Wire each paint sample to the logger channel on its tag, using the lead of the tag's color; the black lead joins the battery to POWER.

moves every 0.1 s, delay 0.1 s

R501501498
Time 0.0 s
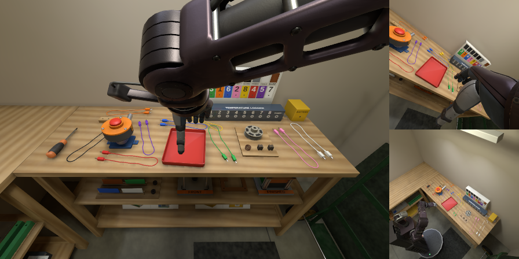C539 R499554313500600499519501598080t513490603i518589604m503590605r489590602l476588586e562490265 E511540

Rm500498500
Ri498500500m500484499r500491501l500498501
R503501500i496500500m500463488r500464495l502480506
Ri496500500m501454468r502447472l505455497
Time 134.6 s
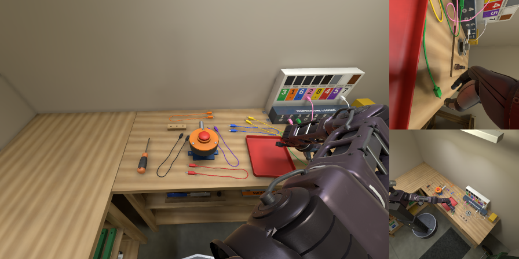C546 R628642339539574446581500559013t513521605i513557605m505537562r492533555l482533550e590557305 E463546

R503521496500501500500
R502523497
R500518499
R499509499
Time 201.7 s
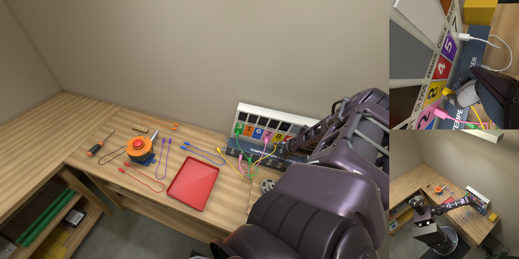C546 R601647368464552578565573481001t515530603i513548606m506538553r491536547l482535543e593551309 E463546

hold
hold
R504499504
R505499502t503529484i508464477
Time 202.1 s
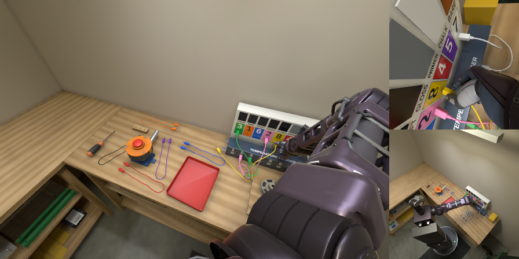C546 R601647368465552578565573481001t515531603i513549606m506538553r491536547l482535543e593550308 E463546

R505499501
R505499500
R504499500501500500500
hold
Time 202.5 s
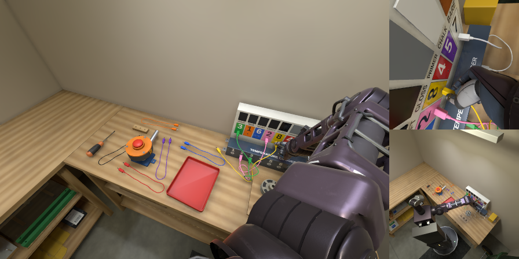C546 R601646367465551578565573481001t515530603i513549606m506538553r491536547l482535543e593550308 E463546

hold
R504499500t501523489i506471484
Rt500508497i502489496
R504499499t500499500i500501500
Rt500497500i500503500
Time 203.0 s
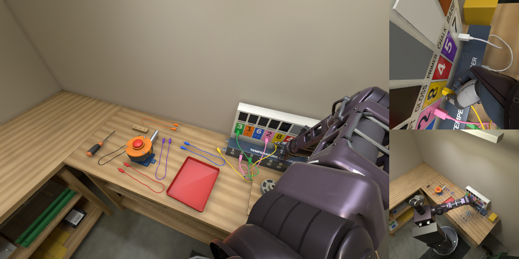C546 R601646367465551578565573481002t515529603i513550606m506538553r491536547l482535543e593550308 E463546

R503500496t500495500i500504500
R502500494t499494500i500505499m500498503r500500503l500499503
R501499492t498497501i499503499m500497504r500499503
R500499492i499501499m500499504r500498505l501498505
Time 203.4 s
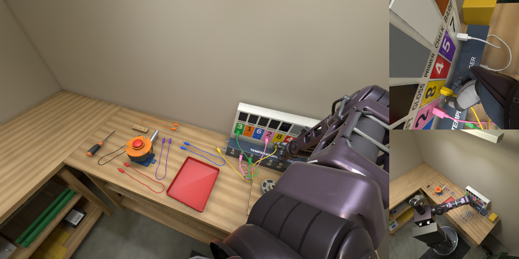C546 R601646365465551578565573482009t515524603i513555606m506537554r491535548l481535544e592549308 E463546

R502500494i500499500m500500503r500499503l500500503
Rl500500502
Rm500500502r500500502l500500501
hold
Rm499500502l501500501
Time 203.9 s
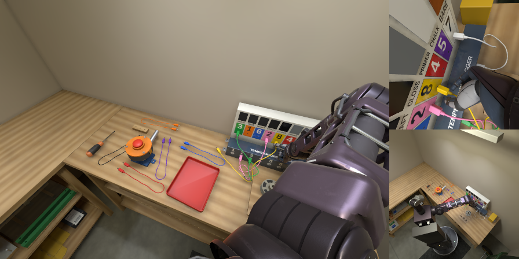C546 R600646363465551578565573482009t513524604i513555605m506536559r491534553l481534548e592548308 E463546

R503499500t499504500i500495500m499501504r500500502l501499502
hold
Rt500504500i501494500
Rt500504500i501494500
Rt500504500i501494500
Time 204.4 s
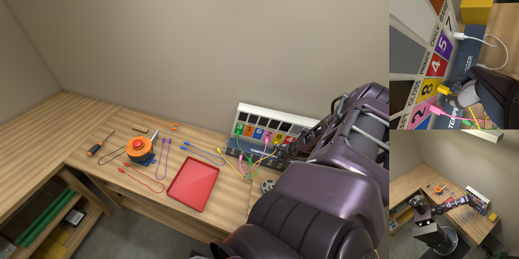C546 R600646364465551578565573482003t513527604i513550606m505537562r491534555l482533550e592548308 E463546

Rt500504500i501493499
Rt500504500i500498499
Rt500501500i500496499
R504499504t501507497i502489496m500500499l500500499
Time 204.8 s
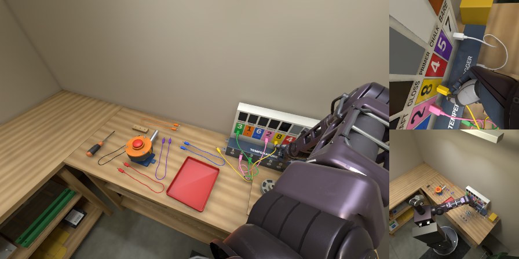C546 R600646364465551578565573481000t513531605i513548606m505537563r491534555l482533550e592548308 E463546

R505498509t501513495i503482493m500500497r500500497l501500498
R505497513t502517493i504478491
R505496516m500500497l501500498
R504497517m500500497r500500498l501500498
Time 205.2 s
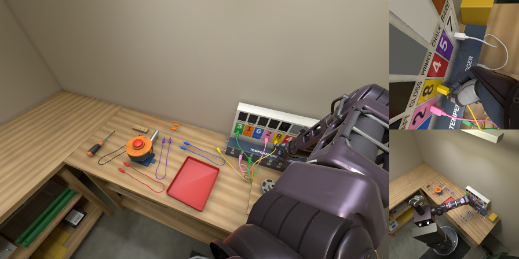C546 R600646366465552578565573480000t513533604i514547606m505537560r491534553l483533548e592549309 E463546

R504497515r500500498
Ri504477490m500500497r500500498l500500498
hold
Rm500500498r500500498l500500498
Rm501500498r500501498
